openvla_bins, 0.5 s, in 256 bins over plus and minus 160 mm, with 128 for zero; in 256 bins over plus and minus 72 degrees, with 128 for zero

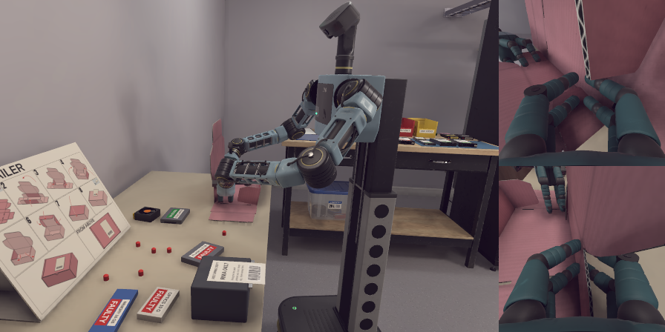R -115 34 1478, -27 58 -77, -96 -17 20, 0, tips 18 -7 129, 19 7 128, -19 5 129, -19 -8 129. L -93 105 1293, -9 40 91, 4 92 -39, 7, tips 19 11 131, 19 -12 132, -19 -11 131, -19 10 131. Base. Camera 464, 3 -97 -25

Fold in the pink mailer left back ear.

128 128 128 128 128 128 0 128 128 128 128 128 128 128 128 128 128 128 128 136 131 64 128 128 128 20 128 130 128 128 126 128 128 125 128 128 131 128 128 128 128
